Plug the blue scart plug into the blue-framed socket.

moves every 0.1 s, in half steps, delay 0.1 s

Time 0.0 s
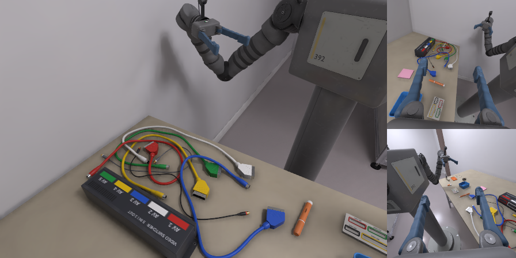C539 R533553433559518421420502441124e539607510 L609560326417529547546490588124e687613331

hold
R502504490509502493500
R506508477525504484500
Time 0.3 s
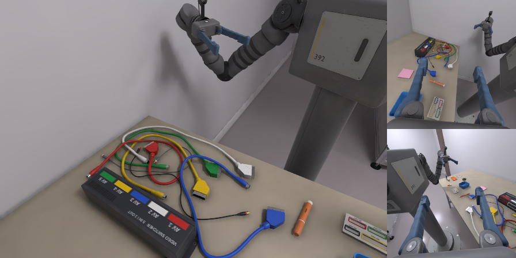C539 R533553433559518421419503441124e539607510 L609560326417529547546490588124e687613331

R509514457543508471500
R513520443557512461500e461478477
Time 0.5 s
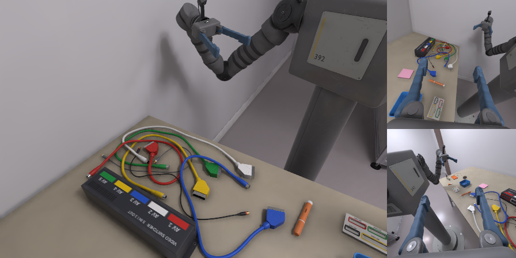C539 R534554428559524423419521445124e537605509 L609560326417529547546490588124e687613331

R515526434566516456500e457478467
R515528430570520455500e454476458
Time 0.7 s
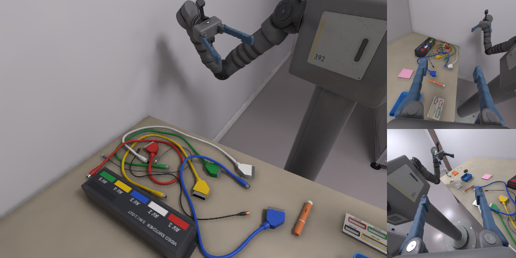C539 R535557422559532426421542455124e533603506 L609560326417529547546490588124e687613331

R516530428572524455500e453474452
R516530428572528457500e454474446
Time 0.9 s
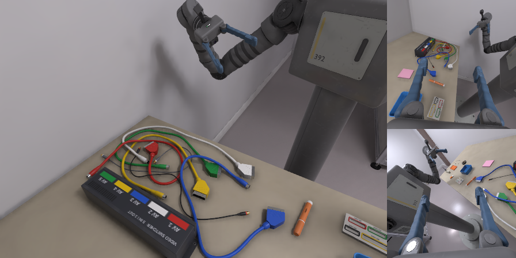C539 R537559416559540430426560472124e529601502 L609560326417529547546490588124e687613331

R516532426571532459500
R516534426571534461500
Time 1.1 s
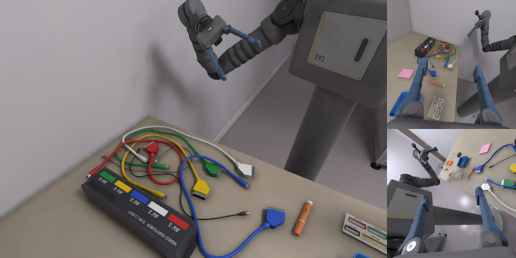C539 R538562409558548434432573493124e525599497 L609560326417529547546490588124e687613331

R516536426571538463500
R516536426571540465500e468478424
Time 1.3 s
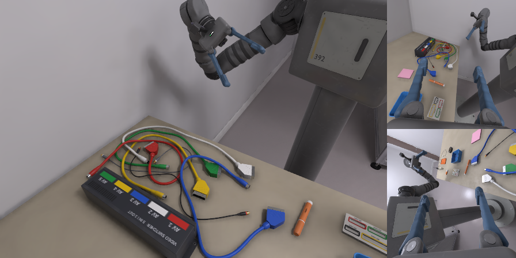C539 R539564405558553438439578510124e521596492 L609560326417529547546490588124e687613331

R516538424568544466500
R516538424568546468500
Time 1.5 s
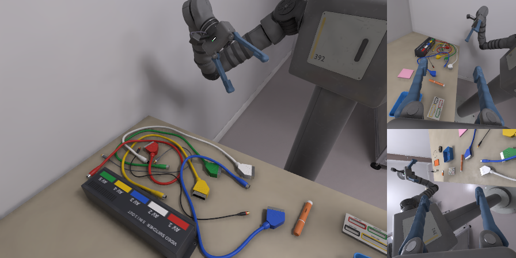C539 R541568398556560443450579534124e519594484 L609560326417529547546490588124e687613331

R516540424568550470500
R516542424567552472460
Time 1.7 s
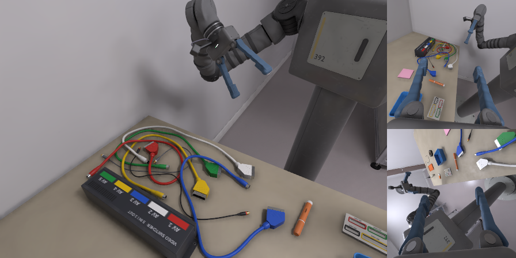C539 R542571391554566449463574557124e517592477 L609560326417529547546490588124e687613331

R516544424567554476460
R516544424566556480460e484464424
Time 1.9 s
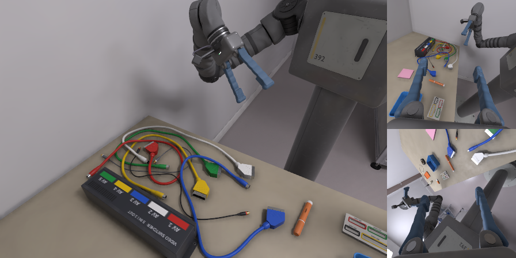C539 R544576383551574456483559579124e516590470 L609560326417529547546490588124e687613331

R516546426564558482500e483456430
R514548425563562486500e485452433
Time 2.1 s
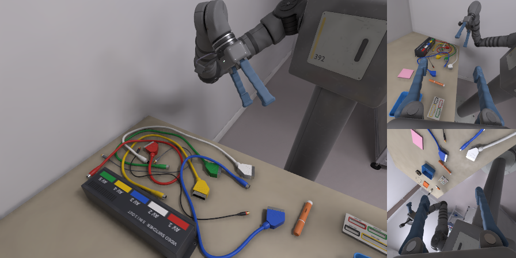C539 R545579378549578461496546589113e514586463 L609560326417529547546490588124e687613331

R514550425561564488460e487448433
R514550425558564489466e491448428
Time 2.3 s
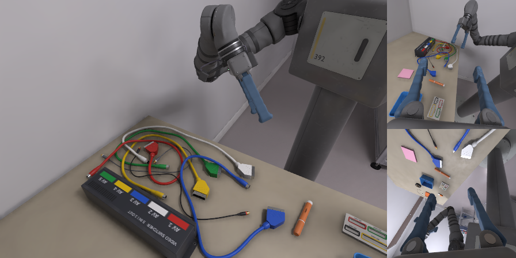C539 R547583371546583468515528595084e513582457 L609560326417529547546490588124e687613331

R514550425558566493500e498450427
R516552428556568495500e505450420
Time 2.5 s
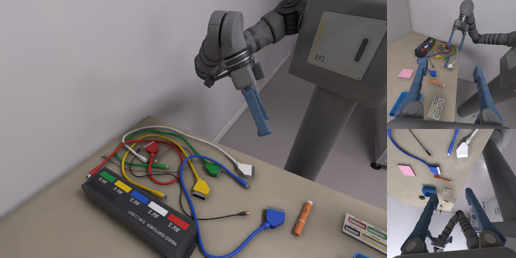C539 R548588365542587475534510594054e513577451 L609560326417529547546490588124e687613331

R516554428555570499500e511452419
R513554429552572502500e518454416
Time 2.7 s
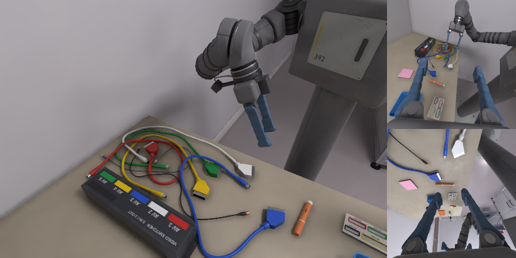C539 R550594357538591484557491582053e514573443 L609560326417529547546490588124e687613331

R513556431552572506500e524452415
R513556433549574508500e532454412
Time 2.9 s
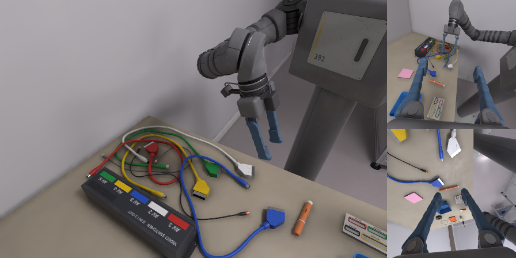C539 R551597353534593489569482570053e516568436 L609560326417529547546490588124e687613331

R513558435547574512500e538454413
R512558437544574515500e551462411
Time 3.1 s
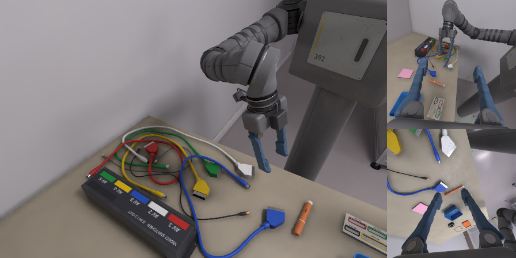C539 R552604345529596499586475544053e519564428 L609560326417529547546490588124e687613331

R512558441543574519500e559462410
R511560443541576521500e569472410
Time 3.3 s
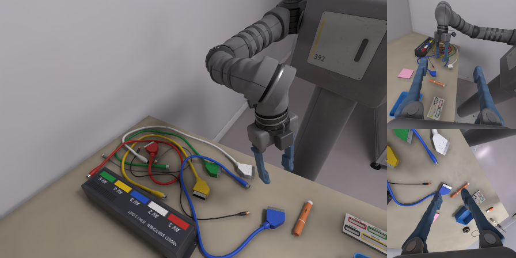C539 R553608342525597504593475527053e524561420 L609560326417529547546490588124e687613331

R508558449539574523500
R507554457535570524500
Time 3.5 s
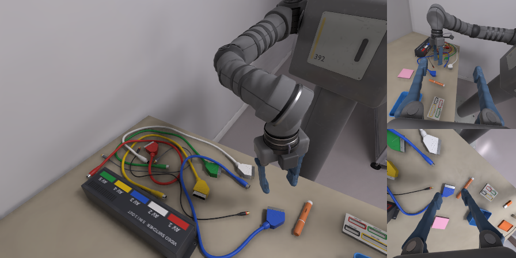C539 R554614336519597513598481496053e531558412 L609560326417529547546490588124e687613331

R507544469527558523500e571484437
R505532479519544519500e554484454
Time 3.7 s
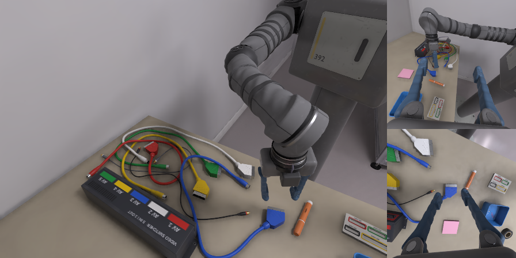C539 R555618333516597519597489478053e538557406 L609561326417529547546490588124e687613331

R502520486510528514500
R501512492505514507500
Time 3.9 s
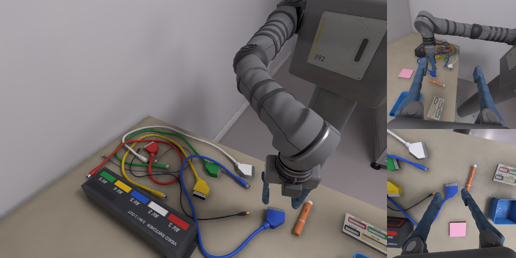C539 R555619332514597520595493471053e542555403 L609560326417529547546490588124e687613331

hold
hold
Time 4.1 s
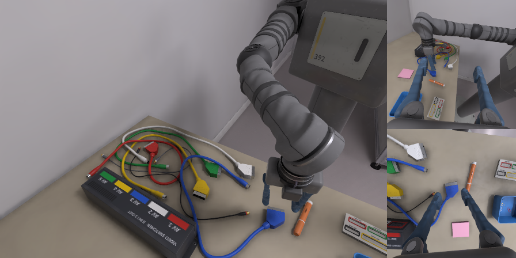C539 R555620332513597521595494469053e543555402 L609560326417529547546490588124e687613331

hold
R500502500
R502514500
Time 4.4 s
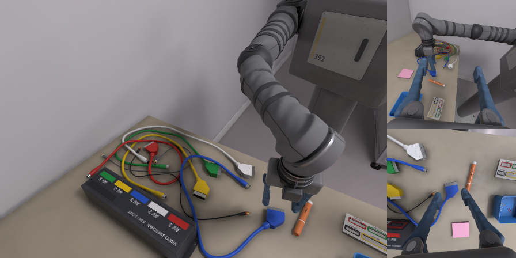C539 R555620332513597521595494469053e543556402 L609560326417529547546490588124e687613331

R504530501
R506550501
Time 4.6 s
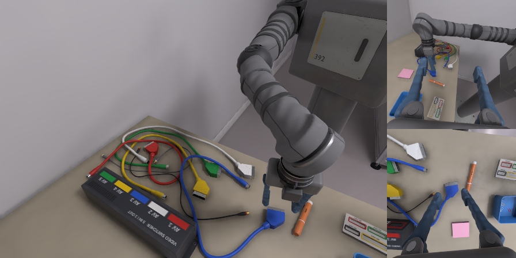C539 R555621332513597521595494469053e543557402 L609560326417529547546490588124e687613331

R508564501
R508570501
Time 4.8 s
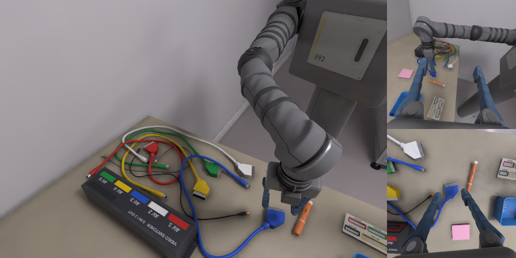C539 R556627332513597521595494469053e545560402 L609560326417529547546490588124e687613331

R506570501
R502560500
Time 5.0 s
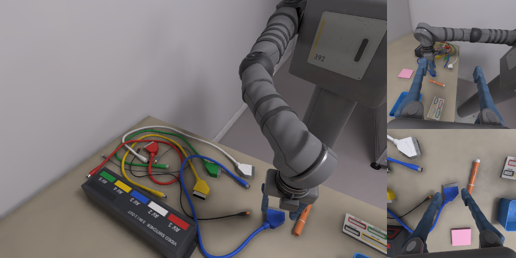C539 R557633332513597521595494469053e547563402 L609560326417529547546490588124e687613331

R500548500
R500528500
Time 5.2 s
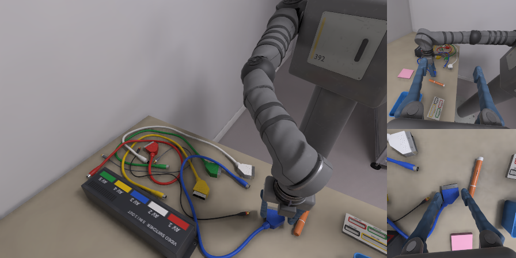C539 R557637332513597521595494469053e548565402 L609560326417529547546490588124e687613331

hold
hold
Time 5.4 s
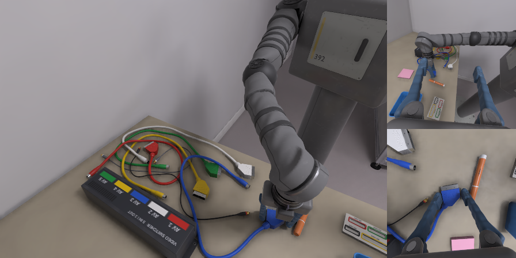C539 R557640332513597521595494469053e549566402 L609560326417529547546490588124e687613331

R498500500500500500460
R498500500500500500460
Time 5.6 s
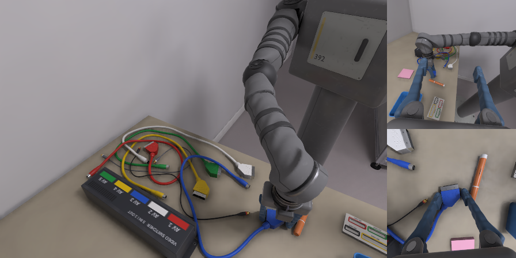C539 R557640332513597521595494469053e549566402 L609560326417529547546490588124e687613331

R500500500500500500460
hold
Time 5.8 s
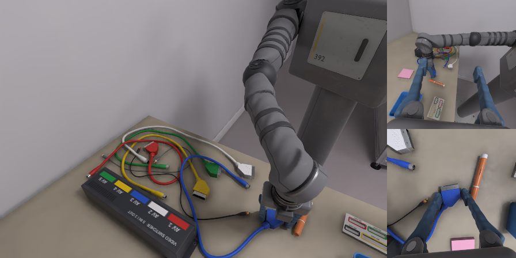C539 R557640332513597521595494469046e549566402 L609560326417529547546490588124e687613331

R500500500500500500490
R500500500500500500490
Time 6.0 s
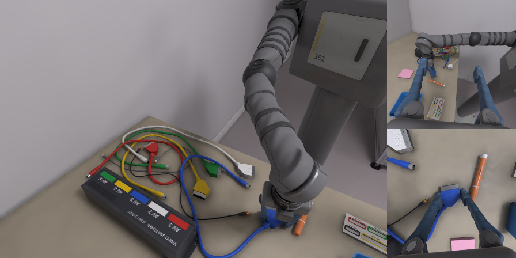C539 R557640332513597521595494469046e549566402 L609560326417529547546490588124e687613331

R500500500500500500490
R500508500
R500514500
R500516500
R500512500
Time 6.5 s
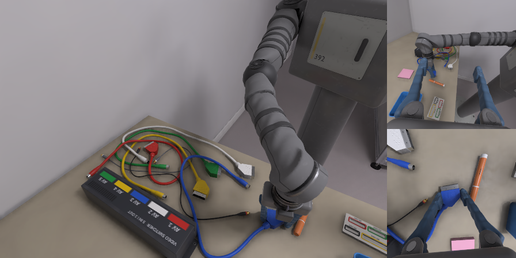C539 R557640332513597521595494468046e549566401 L609560326417529547546490588124e687613331

R498494500
R498472500
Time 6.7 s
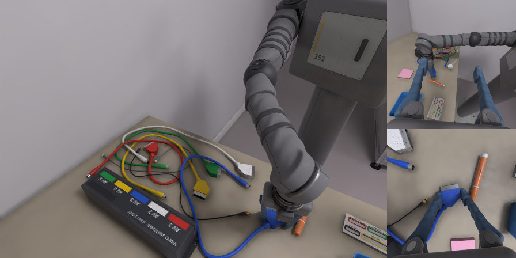C539 R557640332513597521595494469046e549566401 L609560326417529547546490588124e687613331

R498448500
R500434500
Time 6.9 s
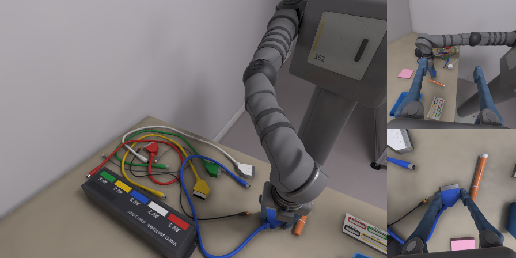C539 R557637332513597521595494469046e547564402 L609560326417529547546490588124e687613331

R500450500
R500474502
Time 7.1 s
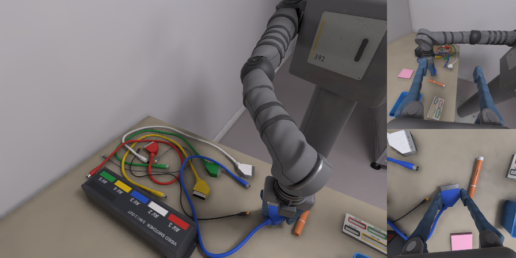C539 R557631332513597520595494469046e545562402 L609560326417529547546490588124e687613331

hold
R500498500
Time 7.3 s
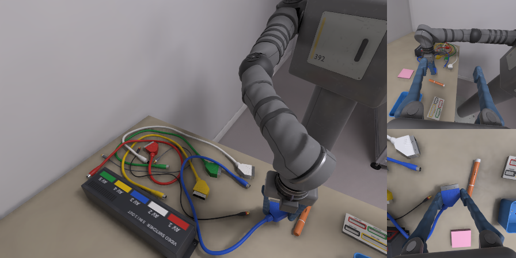C539 R557630332513597521595494469046e545561402 L609560326417529547546490588124e687613331

hold
R500498502500498500500
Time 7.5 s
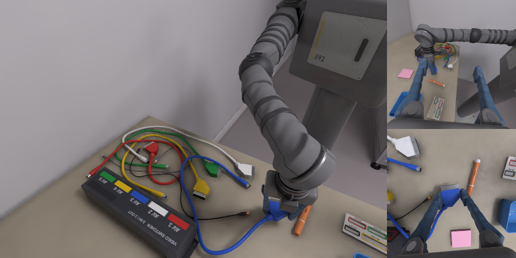C539 R557630332513597521595494469046e545561402 L609560326417529547546490588124e687613331

R499492520498488502500
R499488544498478502500
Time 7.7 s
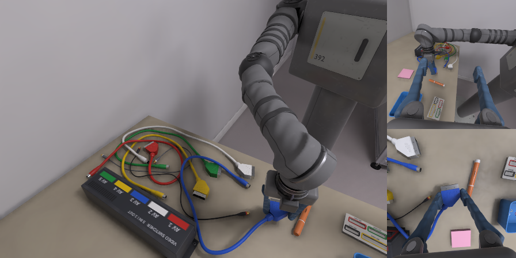C539 R557630333513597521595494471046e544561403 L609561326417529547546490588124e687613331

R497486566498466502500
R495486582500460502500e429508561
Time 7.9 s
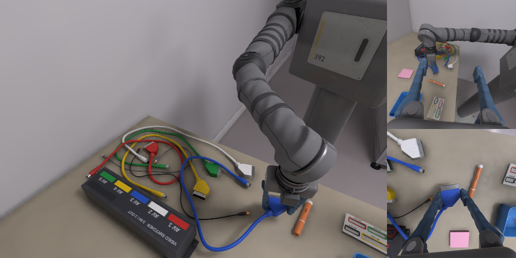C539 R556629338510597520598494479046e538562408 L609560326417529547546490588124e687613332

R492488590500454502500e431504564
R489490593499454504500
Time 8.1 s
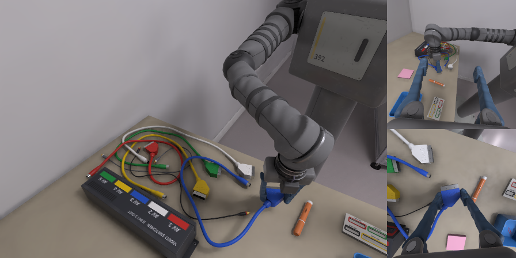C539 R555627348505598520600496496046e531563413 L609560326417529547546490588124e687613332

R484492597499452504500
R480492600499452506500
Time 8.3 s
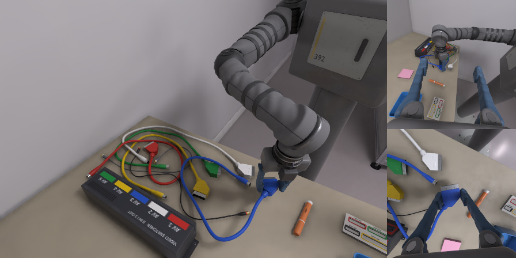C539 R554627356501598520599497511046e525562419 L609560326417529547546490588124e687613332

R473492603499452506500
R469492604499454506500
